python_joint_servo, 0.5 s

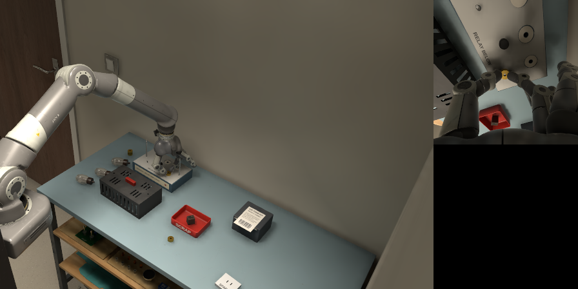R joints 1 58 -30 78 19 56 -19, 690 -234 81, 6 -4 -100, 80 -59 7, 10, tips 0 -20 175, 30 109 169, 0 13 175, -30 108 169. Torso joints 873. Base. Camera -629 -861 1272, 77 25 -58, 37 -93 9
arm.servo_j([0.020, 1.021, -0.531, 1.367, 0.328, 0.980, -0.331])
arm.gripper.move(0.010)
arm.move_thumb(0.000, -0.020, 0.175)
arm.move_index(0.030, 0.109, 0.169)
arm.move_middle(0.000, 0.013, 0.175)
arm.move_ring(-0.030, 0.108, 0.169)
torso.move(0.873)
base.move(0.000, 0.000, 0.000)

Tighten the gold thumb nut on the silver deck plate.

arm.servo_j([0.024, 1.024, -0.527, 1.373, 0.334, 0.968, -0.333])
arm.gripper.move(0.034)
arm.move_thumb(0.000, -0.030, 0.176)
arm.move_index(0.030, 0.125, 0.157)
arm.move_middle(0.000, 0.028, 0.178)
arm.move_ring(-0.030, 0.124, 0.157)
